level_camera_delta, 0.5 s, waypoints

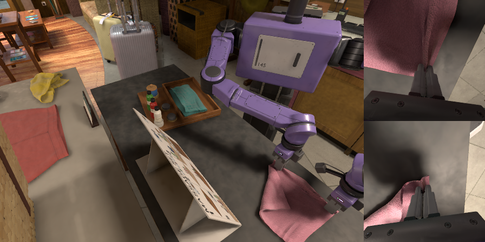R 358 657 450, 0 100 0, 83 0 55, 6. L 465 657 287, 0 100 0, 84 0 55, 5. Base. Camera 673, -2 68 73, 100 2 0

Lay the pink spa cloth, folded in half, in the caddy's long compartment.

R501424500500500500502 L500425500501500500501 B500500500
